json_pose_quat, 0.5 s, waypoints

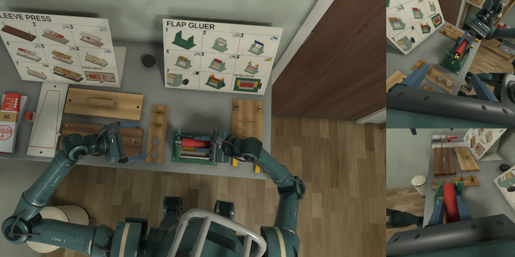R 395 36 121, 11 82 -56, 98 0 20, 29. L 372 232 208, 27 -71 -65, -93 -36 0, 100. Base. Camera 209 44 1122, 23 1 -97, 9 -100 1
{"right": {"position": [0.395, 0.036, 0.121], "rotation": [0.262, -0.590, -0.658, -0.388], "gripper": 0.029}, "left": {"position": [0.372, 0.232, 0.208], "rotation": [0.238, 0.748, -0.513, 0.347], "gripper": 0.100}, "base": [0.000, 0.000, 0.000]}

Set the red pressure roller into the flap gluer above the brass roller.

{"right": {"position": [0.395, 0.037, 0.097], "rotation": [0.262, -0.589, -0.659, -0.388], "gripper": 0.019}}
